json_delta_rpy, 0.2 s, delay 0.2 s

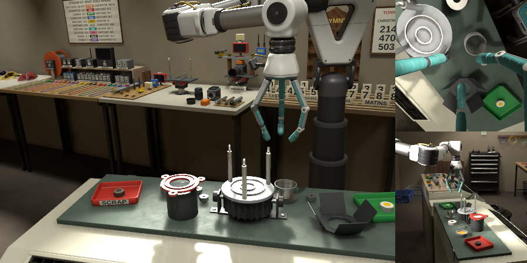R 501 -243 1053, 0 0 -100, -37 93 0, 52, tips 0 -33 199, 28 16 199, -28 16 199. Base. Camera 1385 -335 1364, -94 -12 -32, -11 99 -5

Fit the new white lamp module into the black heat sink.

{"arm": {"position": {"x": 4.2, "y": 48.1, "z": 0.1}}}
